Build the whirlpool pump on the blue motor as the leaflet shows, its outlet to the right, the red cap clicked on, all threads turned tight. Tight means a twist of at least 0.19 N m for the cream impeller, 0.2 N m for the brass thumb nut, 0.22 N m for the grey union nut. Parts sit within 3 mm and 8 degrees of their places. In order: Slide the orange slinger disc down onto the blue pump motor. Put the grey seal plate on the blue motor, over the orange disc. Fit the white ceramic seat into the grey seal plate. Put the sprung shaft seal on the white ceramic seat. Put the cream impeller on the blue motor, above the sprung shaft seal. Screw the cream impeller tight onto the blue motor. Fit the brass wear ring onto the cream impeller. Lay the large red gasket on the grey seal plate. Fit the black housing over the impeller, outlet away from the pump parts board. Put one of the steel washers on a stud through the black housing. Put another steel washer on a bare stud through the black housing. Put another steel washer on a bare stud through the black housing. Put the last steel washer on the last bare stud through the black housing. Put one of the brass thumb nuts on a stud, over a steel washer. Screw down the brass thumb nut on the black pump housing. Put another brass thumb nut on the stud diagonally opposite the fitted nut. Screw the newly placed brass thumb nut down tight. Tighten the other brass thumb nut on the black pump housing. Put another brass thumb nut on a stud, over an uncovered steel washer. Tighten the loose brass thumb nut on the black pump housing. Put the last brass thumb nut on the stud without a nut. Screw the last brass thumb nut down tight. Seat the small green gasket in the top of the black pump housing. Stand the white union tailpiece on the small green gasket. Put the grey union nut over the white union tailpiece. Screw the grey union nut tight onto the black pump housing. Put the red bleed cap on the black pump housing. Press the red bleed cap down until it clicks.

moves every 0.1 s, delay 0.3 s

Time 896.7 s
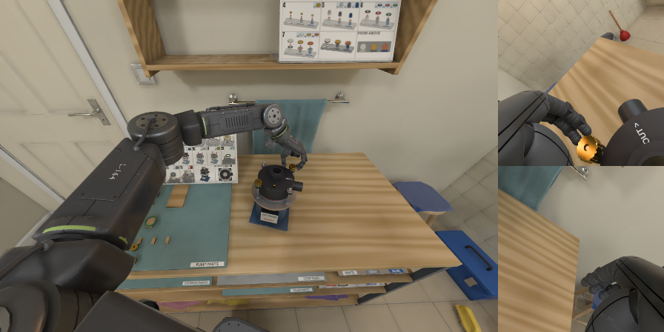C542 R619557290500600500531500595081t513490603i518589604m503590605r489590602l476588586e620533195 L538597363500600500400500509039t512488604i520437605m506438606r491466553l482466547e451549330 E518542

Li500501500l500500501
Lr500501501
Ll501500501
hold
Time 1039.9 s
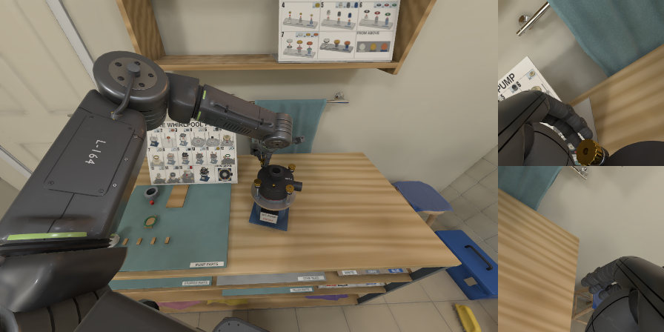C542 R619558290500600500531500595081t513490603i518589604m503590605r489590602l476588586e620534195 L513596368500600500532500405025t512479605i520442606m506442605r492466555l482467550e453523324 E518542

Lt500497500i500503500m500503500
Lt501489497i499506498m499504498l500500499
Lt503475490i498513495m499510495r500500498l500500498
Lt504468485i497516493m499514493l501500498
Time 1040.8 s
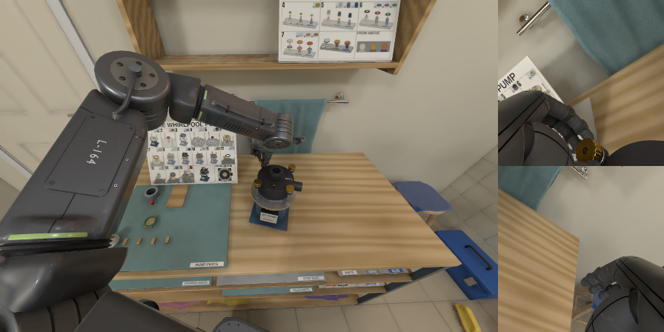C542 R619558290500600500531500595081t513490603i518589604m503590605r489590602l476588586e620534195 L513596368499600500532500405017t513475604i520446605m505446604r492466553l482467548e453523324 E518542

L498499499500564500500t501480493m499508497r500500498
L498500499500569500500r500500498l500500498
L498500499500570499500t500482494i499511497r500499498l500499498
L498499499500571499500t500483494m500508497
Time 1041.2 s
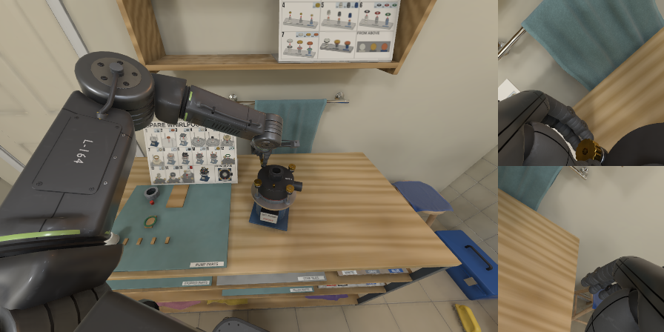C542 R619558290500600500531500595081t513490603i518589604m503590605r489590602l476588586e621534195 L513596368499600500499500400017t513475604i520446605m505446604r492466551l482467546e445523324 E518542

L499499499501570498500t500481493m500509496r500499498
L499499500501571498500t501480493i498513496m500511496l500499499
L499499500500571497500r500499499
L499499499500571497500e521542513
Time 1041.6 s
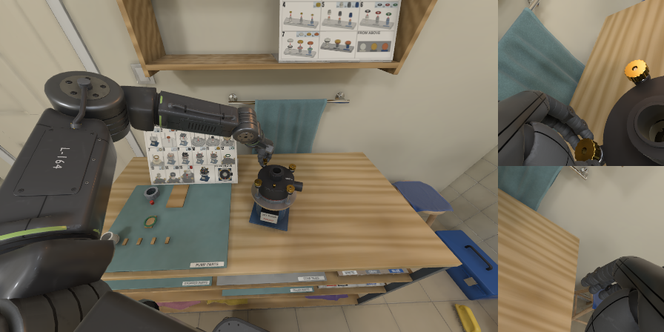C542 R619558290500600500531500595081t513490603i518589604m503590605r489590602l476588586e621534195 L513596367498600499433497426017t513474604i520445605m505445605r492465548l482466543e431530323 E518542

L499500499499572497500i498512496
L499499498499568497500e550521513
L499499498499551497500
L499499498499531498500t502481493i498511496m500510496
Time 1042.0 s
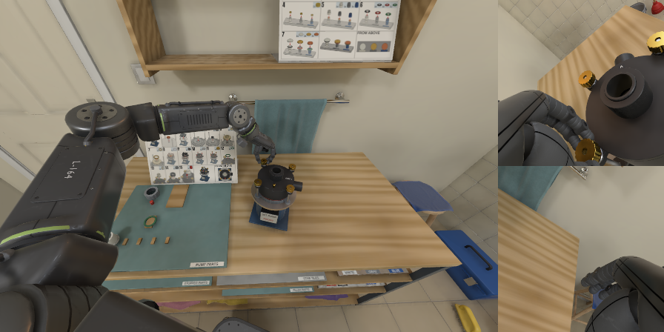C542 R619557290500600500531500595081t513490603i518589604m503590605r489590602l476588586e621534195 L513596368497600501400497491017t512475604i520446605m505445605r492465547l482465543e430544326 E518542

hold
Lt501484494i499509497m500508497
Lt501487496i499507498m500506498r499499499
L499499498t502485496m500507498
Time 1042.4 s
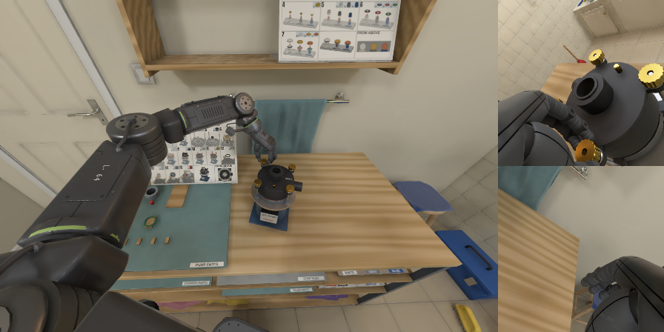C542 R619558290500600500531500595081t513490603i518589604m503590605r489590602l476588586e620534195 L513596368500600501412500548017t512475604i520446605m505445605r492464547l482465543e441549329 E518542

Lt502487496i499506498m500506498
Lt501495499i500502499m500502499r501500500
Lt500500499i500499500m500499500r501501501
Lt500501500
Lt500501500i500498500m500498500
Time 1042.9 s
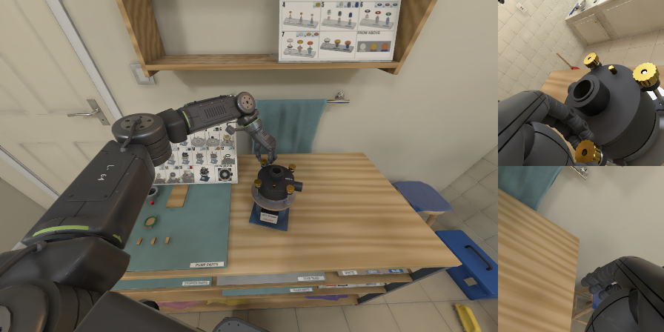C542 R619558290500600500531500595081t513490603i518589604m503590605r489590602l476588586e621534195 L513596368500600500415500552018t511476604i521446605m505445605r492464547l482465542e443549329 E518542

Lt500502500i500497500m500497500
hold
Lm500499500
L499500499500497500500t501501500r500500501l500501501
L499500499500486500500t501500500r500501503l500502504
L499500499500472500500l500501503
L498499500500456500500t501500500i499499500r499501506l501501505e463488492
L498499499500445500500
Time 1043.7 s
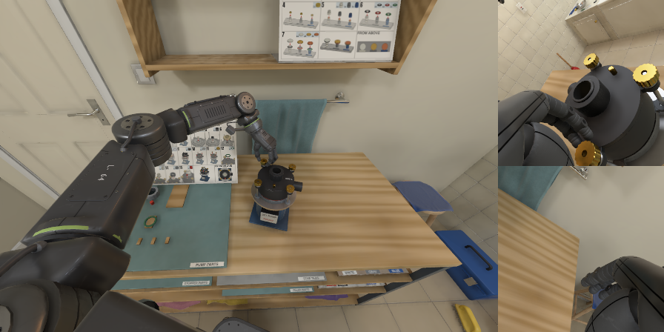C542 R619558290500600500531500595081t513490603i518589604m503590605r489590602l476588586e621534195 L513596368500600500414500552025t511480604i521443605m506442605r492465548l482465543e443549329 E518542

L499498499501438499500l500501503e466467487
L499498498501435498500r500500502
L500498498501434498500l500500501
L500498498501434498500e505456490
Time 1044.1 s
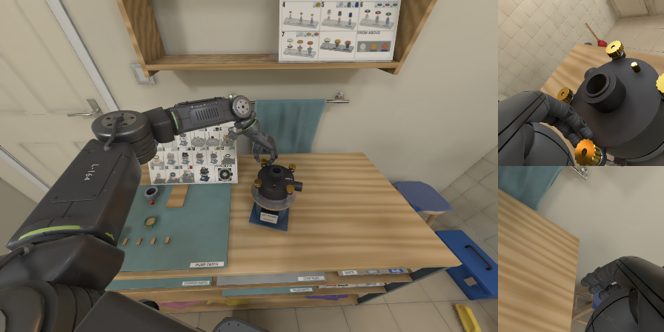C542 R619558290500600500531500595081t513490603i518589604m503590605r489590602l476588586e621534195 L513596368498600500401498517025t512480604i520442605m506442605r492466553l482467548e434546328 E518542

L500498498501434498500l501500501e513470495
L500498499501434498500
L500498501502433498500
L500498501503432499500
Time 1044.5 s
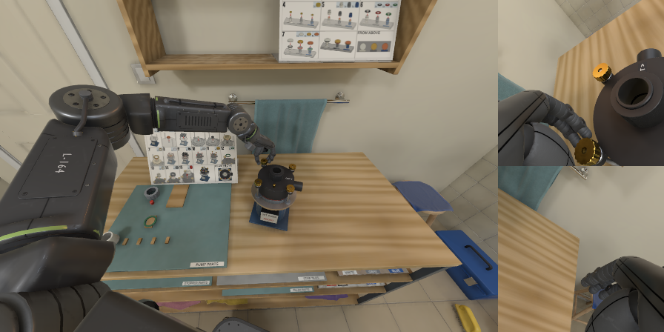C542 R619557290500600500531500595081t513490603i518589604m503590605r489590602l476588586e621534195 L513596368498600500414498450025t512480604i520442605m506442605r492466555l482467549e429533324 E518542

L499498501503432500500e552486503
L499498500502435501500
L499498500502452501500
hold
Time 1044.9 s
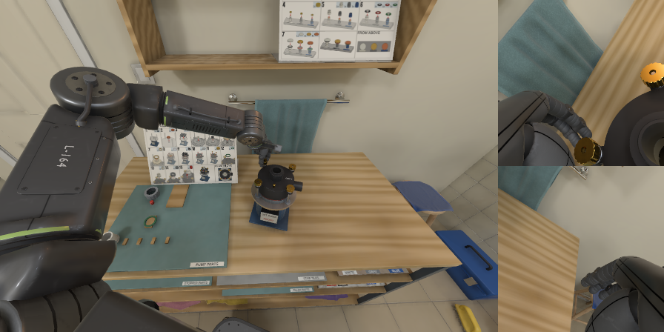C542 R619557290500600500531500595081t513490603i518589604m503590605r489590602l476588586e621534195 L513596368500600498466498406026t512480604i520442605m506442605r492466555l482467550e436528324 E518542

hold
hold
hold
L499499499500499500500
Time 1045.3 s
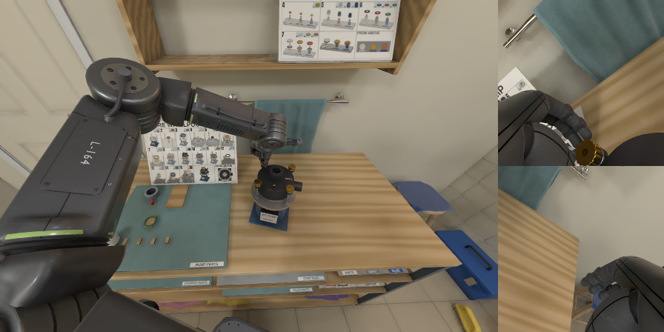C542 R619558290500600500531500595081t513490603i518589604m503590605r489590602l476588586e620534195 L513596368500600500522500402025t512480604i520442605m506442605r492466555l482467550e449525325 E518542

hold
hold
Lt500498500i500502500m500502500
Lt500496500i500504500m500505500
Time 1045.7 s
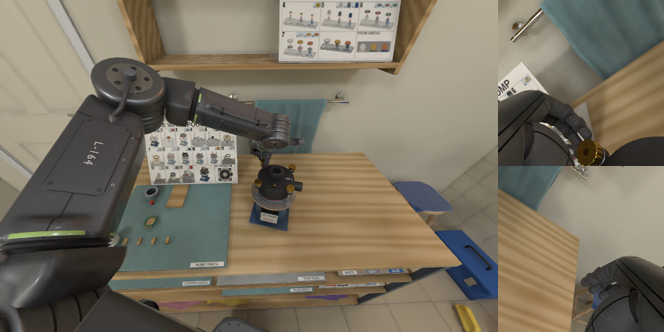C542 R619558290500600500531500595081t513490603i518589604m503590605r489590602l476588586e621534195 L513596368499600500525500403025t512480604i520442605m506442605r492466555l482467550e451525325 E518542

Li500504500
Lt500496500i500504500m500504500
Lt501487497i499505499m499505498r500500499l500500499
Lt503473489i499512495m499512494r500500497l500500498
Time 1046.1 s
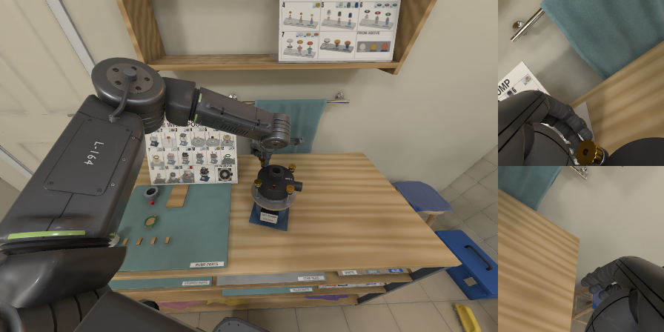C542 R619558290500600500531500595081t513490603i518589604m503590605r489590602l476588586e621534195 L513596368500600500526500403021t512478604i520444605m506444605r492466555l482467550e451525325 E518542

L499500499500502500500t505464482i498517493m499517491
L498500499500512500500t504467484i498515494m499515492l501500498e492498499
L498499499500525500500t504467484i497516494m499517492r500500498l501500498
L498499500500541500500t503469485r500500498
L498499500500553500500t502471487i498515495m501515494r500500498l500500498e458504497
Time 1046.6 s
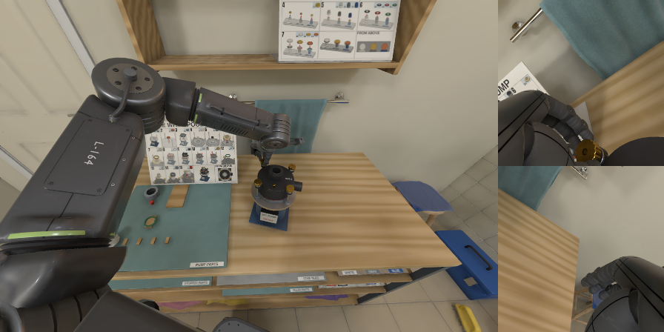C542 R619558290500600500531500595081t513490603i518589604m503590605r489590602l476588586e621534195 L513596368499600500525500403016t513475604i520447605m505446605r492466553l482467548e450525325 E518542

L498499499500562499500t500474488i499514495m502512494r500500498l500500498
L498500499500566499500t498476490i499512496m502511495r500500498
L498500499500568499500t497479492i499510497m501510496r500500498l500499498
L498500499500569499500t498481493m500509496r500499498
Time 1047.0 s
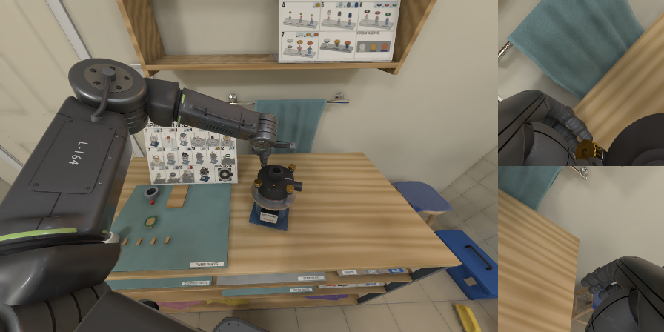C542 R619558290500600500531500595081t513490603i518589604m503590605r489590602l476588586e621534195 L513596368499600500484499401015t515475604i519446605m504447605r492466551l483467546e443525324 E518542

L498499500501568498500t499483494i499509497
L498499500501568498500t500484495m499509497l500499499
L499499500500568498500m499511496r500499499
L499500500500569498500t501480493i499510497m500512496e523541513
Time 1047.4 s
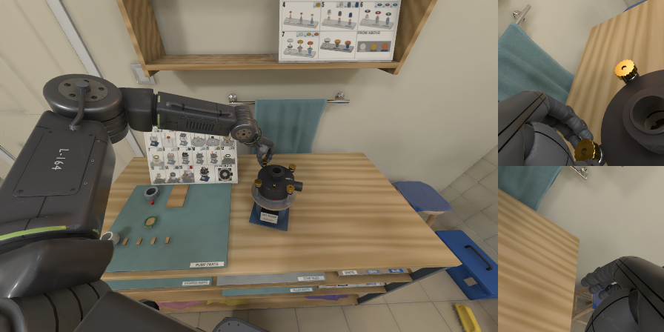C542 R619558290500600500531500595081t513490603i518589604m503590605r489590602l476588586e621534195 L513596367498600499423497436017t512474604i519446605m506445605r492466548l482466544e431530324 E518542

L499500499499570497500t501478492i499511497m500513495
L499500499498567497500t501478491m500512495r499499499l500499500
L499499498498550497500
Lt501479492i498510497
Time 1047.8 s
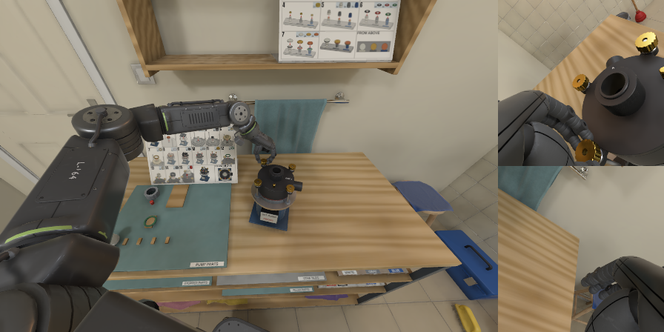C542 R619557290500600500531500595081t513490603i518589604m503590605r489590602l476588586e621534195 L513596368497600501400497501017t512475604i520446605m505445605r492465547l482466543e430544327 E518542

Lt501480493m499511496
hold
Lt501481493i498508497
Lt501482494m500510496
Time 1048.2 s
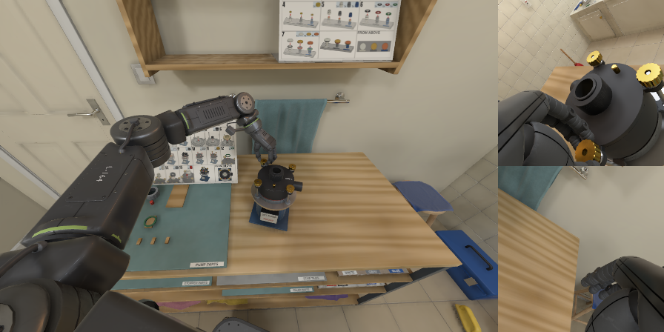C542 R619558290500600500531500595081t513490603i518589604m503590605r489590602l476588586e621534195 L513596368500600500413500550017t512475604i520447605m506446605r491464547l482465543e442550329 E518542

Lt501486496i499506498m500507497
Lt500495499i500502500m500502499
Lt500501500i501500500m500499500
Li500499500m500498500
Lt500501500i500498500m500498500
Lt500501500i500497500m500498500
Lt500502500m500498500
hold
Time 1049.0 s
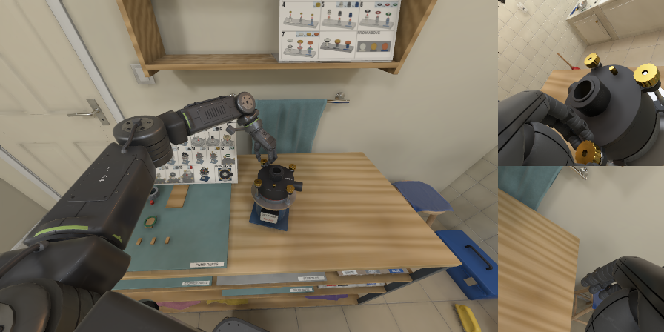C542 R619558290500600500531500595081t513490603i518589604m503590605r489590602l476588586e621534195 L513596368500600500414500552021t512478605i520446605m505444605r491464547l482465543e443550329 E518542

L499500499500498500500
L499500499500487500500r500500501l500500502e487495497
L499500500501472500500t501500500i500499500r500502505l501502504
L498499500501456500500r500501504l501503504
L498499499501445500500r501503504l501502504e461478490
L498499499500438499500r501502503l500500502
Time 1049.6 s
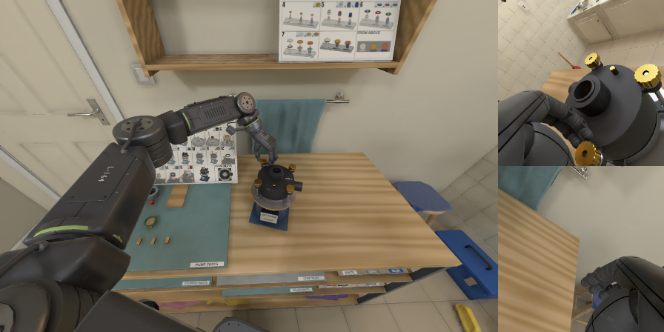C542 R619558290500600500531500595081t513490603i518589604m503590605r489590602l476588586e621534195 L513596368500600500413500549025t512480605i520443605m505442605r491464547l481465543e442550329 E518542

L499499498500435498500l500500502
L500499498500434498500r500500502
L500498498501434498500l500500501
L500498498501434498500r499499502l500500501e515463494
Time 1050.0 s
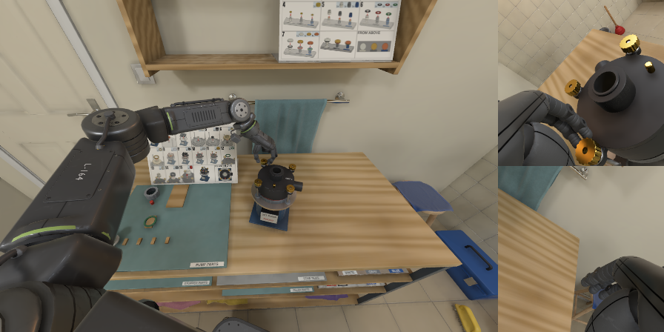C542 R619557290500600500531500595081t513490603i518589604m503590605r489590602l476588586e621534195 L513596368498600501400498500025t512480605i520442605m505442605r492467552l482467548e431544327 E518542

L500498499502433498500r500499501
L500498500502433499500
L500498501502432499500e543485503
L500498501502432500500e552488503
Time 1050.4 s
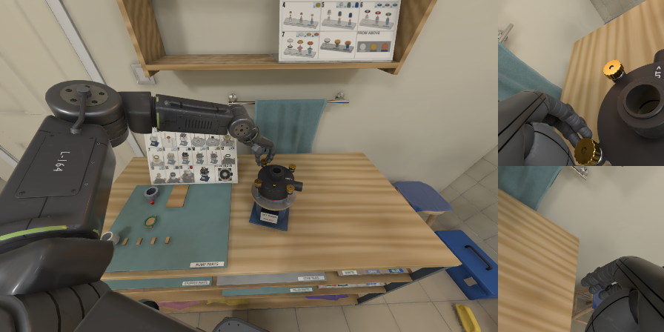C542 R619558290500600500531500595081t513490603i518589604m503590605r489590602l476588586e621534195 L513596368498600499424498436026t513480605i520442605m505442605r492467554l482467549e430531324 E518542

L499498500502436500500e555488501
L499498499502452501500r500500501
hold
hold
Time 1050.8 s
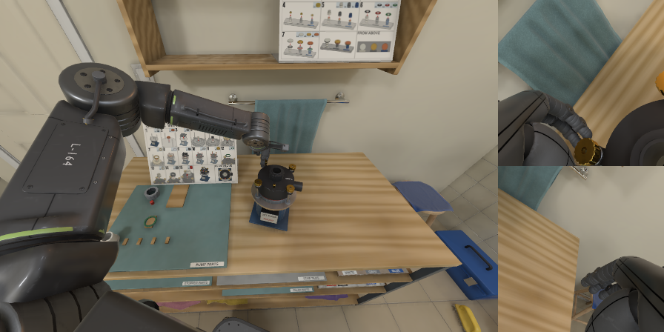C542 R619558290500600500531500595081t513490603i518589604m503590605r489590602l476588586e621534195 L513596368500600498484498401026t513480605i520442605m505442605r492466555l482467550e441526324 E518542

L498499499
hold
hold
Lt500497500i500502500m500503500
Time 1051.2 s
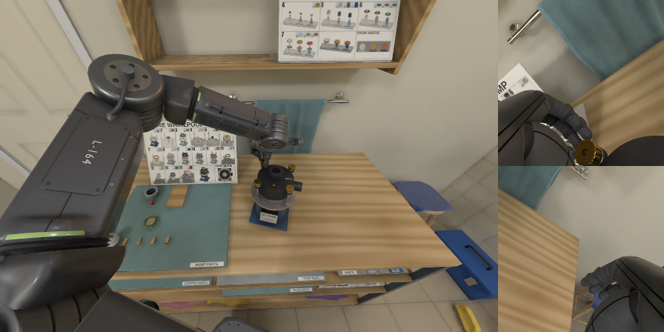C542 R619558290500600500531500595081t513490603i518589604m503590605r489590602l476588586e621534195 L513596368500600500524500403026t513480605i520442605m505442605r492466556l482467550e450524324 E518542

Lt500495500i500504500m500505500
Lt500495500i500504500m500505500
Lt500499500i499500500m500501500
Lt501485495i499506498m500507497r500500498l500500499
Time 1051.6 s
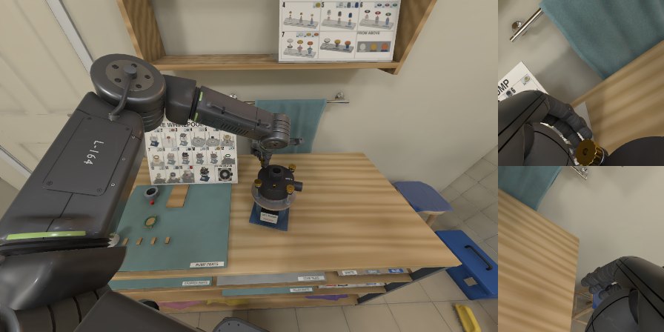C542 R619558290500600500531500595081t513490603i518589604m503590605r489590602l476588586e621534195 L513596368500600500525500403025t513479605i520442605m505442605r492466556l482467550e451524324 E518542

Lt503472488i498512495m499513493l501500498
L499499499500501500500t504467484i498516494m499516492r500500497
L498499500500511500500t504467484m499516492l501500498
L498499500500524500500t504467483i498516494m500517492r500500498l500500498
L498499500500541500500r500500498e467502499
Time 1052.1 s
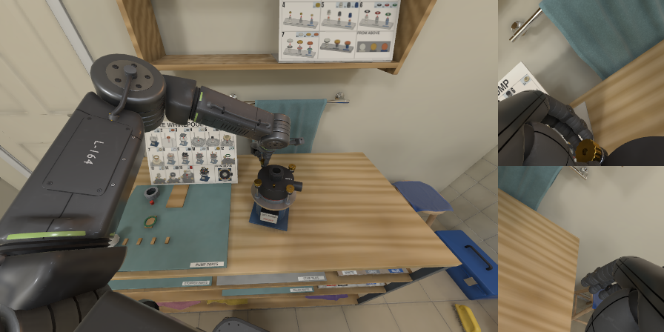C542 R619558290500600500531500595081t513490603i518589604m503590605r489590602l476588586e621534195 L513596368499600500525500403017t513475604i520446605m505445605r492466554l482467549e451524324 E518542

L498499500500554499500t502469485i498514495m500515493r500500498l500500498
L498499500500562499500t501472487i498513496m499514494r500500498e454507496
L498499499500566499500t500475489i499511497m499512495r500500498l500499498
L498499499501568499500t499478491i499510497m500511496r500500498
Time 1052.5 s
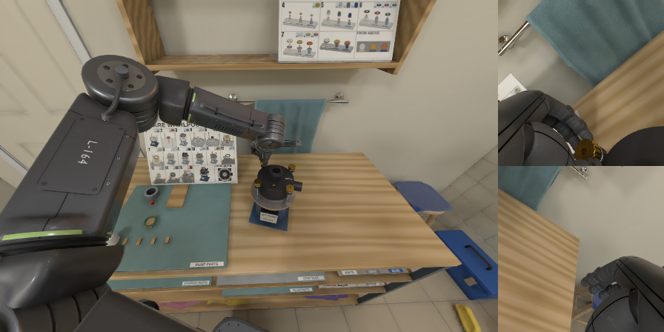C542 R619558290500600500531500595081t513490603i518589604m503590605r489590602l476588586e621534196 L513596368499600499507500400016t514474604i520446604m505446605r492467552l482467547e446524324 E518542

L499499500501569499500t499480492i499510497m500510496r500499498l500499498
L499499500501569498500t498483493i499509497m500510496
L499499501501568498500t499484494i499508498l500499499
L499499500500568497500m501509496r499499499
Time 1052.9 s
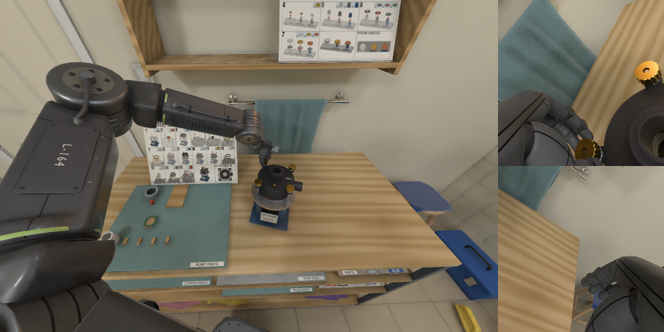C542 R619558290500600500531500595081t513490603i518589604m503590605r489590602l476588586e621534195 L513596368498600499443498418016t514474604i520446605m504445605r492467550l482466544e434527323 E518542

L499499500499569497500t500479492i498509497m501511495
L499499499499570497500t500477491i498510497e538535514
L499499499499566497500t500475490i498513496m499514495r500499499
L500499498499549497500t500474489m499514494
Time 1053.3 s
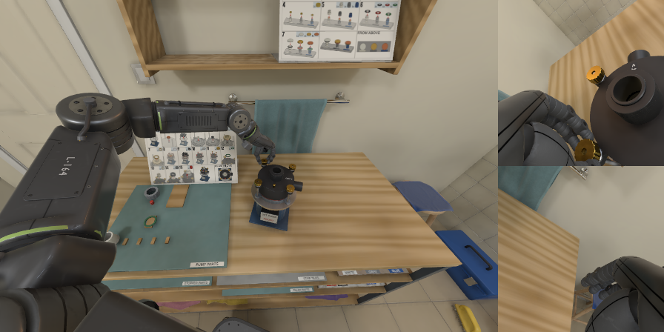C542 R619557290500600500531500595081t513490603i518589604m503590605r489590602l476588586e621534195 L513596368497600501403497475017t513475604i520446605m504445605r492466548l482465543e429540326 E518542

L500499498499530498500m499515494r500499499
Lt500475490m500514494
Lt499476491i498511496m500513495
Lt499478492i499510497m500512495
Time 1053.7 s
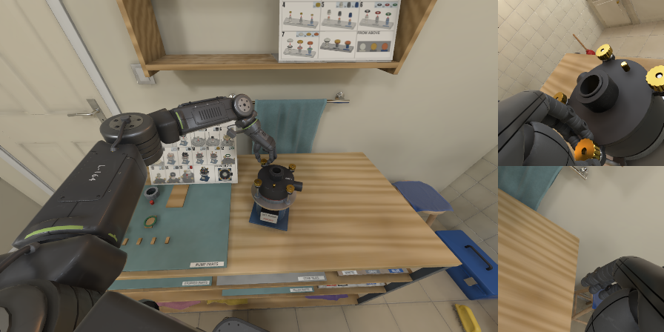C542 R619558290500600500531500595081t513490603i518589604m503590605r489590602l476588586e621534195 L513596368499600501409499541016t513474604i520446605m505446605r492464547l482465543e440549329 E518542

Lt499479492i499509497m500511495
Lt500485495i499506498m500508497
Lt500494498i499502499m500503499
Lt501500500i499499500m500499500
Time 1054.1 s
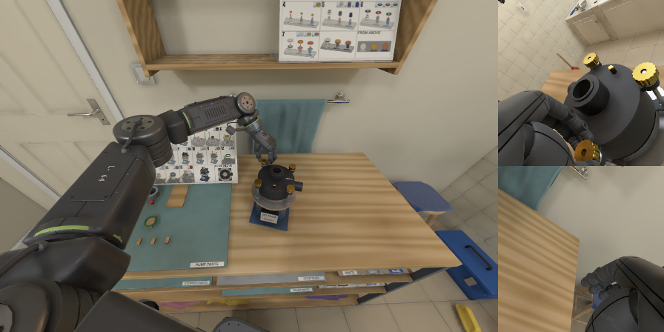C542 R619557290500600500531500595081t513490603i518589604m503590605r489590602l476588586e621534195 L513596368500600500414500552016t512475604i520447605m505446605r492464547l482465543e443550329 E518542

Lt500501500i500498500
Lt500501500i500498500m500498500
Lt500501500i500497500m500497500
Lt500502500
Li500499500m500499500
L499499499500497500500
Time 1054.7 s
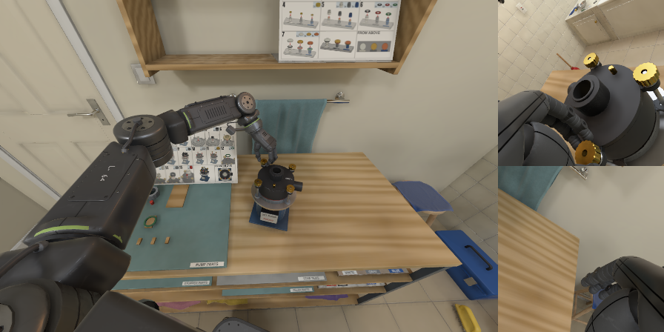C542 R619557290500600500531500595081t513490603i518589604m503590605r489590602l476588586e621534195 L513596368500600500415500552021t512478604i520445605m505444605r492464547l482465543e443550329 E518542

L499499499500486500500r500500501l500500501
L498500500500472500500i500499500r500503503l500501503e475491496
L498500499500456500500r500502505l500501502
L498499499501445500500r500501503l500502504
L498499499501438499500r500500502l500500503
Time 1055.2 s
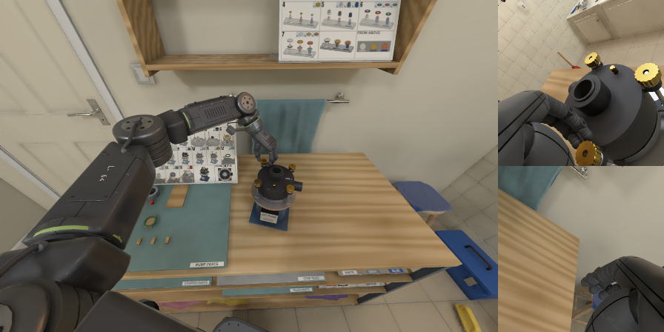C542 R619558290500600500531500595081t513490603i518589604m503590605r489590602l476588586e621534195 L513596368500600500413500549025t512480604i520443605m505442605r492464547l482465543e442550329 E518542

L499498498501435498500r500500502e477460487
L500498498501434498500l501500501
L500498497500434498500r500500502l500500501e504455490
L500498498500434498500r500500502
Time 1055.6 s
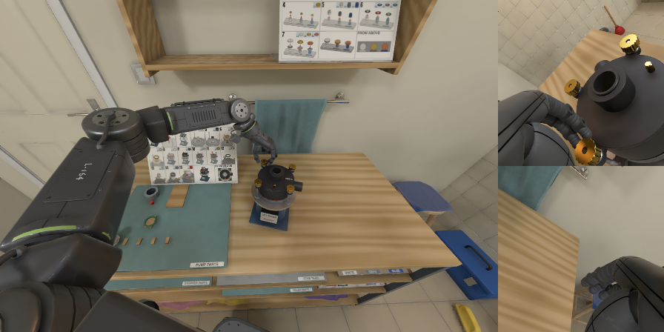C542 R619558290500600500531500595081t513490603i518589604m503590605r489590602l476588586e621534195 L513596368498600501400498500025t512480604i520442605m505442605r492466551l482467547e431544327 E518542

L499498499501433498500l500500501
L500498500502433499500r500500502
L500498501503432499500l501501501
L500498501503432500500m501500500e551489503
